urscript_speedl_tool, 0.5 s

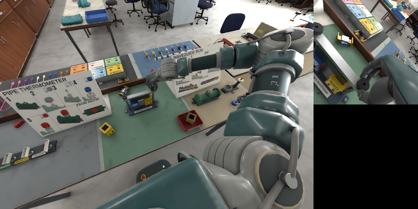R -25 484 428, 0 100 0, -64 0 77, 21, tips 14 29 124, 24 65 125, 6 64 125, -10 40 62, -21 39 56. Base. Head -24 57. Camera 651, 0 84 54, 100 0 0

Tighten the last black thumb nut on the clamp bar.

speedl(in_tool([0.001, 0.002, 0.000, 0.01, 0.01, 1.99]), a=5)
rq_move(241)
set_thumb([0.003, 0.017, -0.006])
set_index([-0.001, -0.005, -0.003])
set_middle([0.000, -0.007, -0.002])
set_ring([0.000, 0.002, -0.006])
set_little([-0.002, 0.003, -0.004])
set_base([0.000, 0.000, 0.000])
set_head([0.00, 0.00])
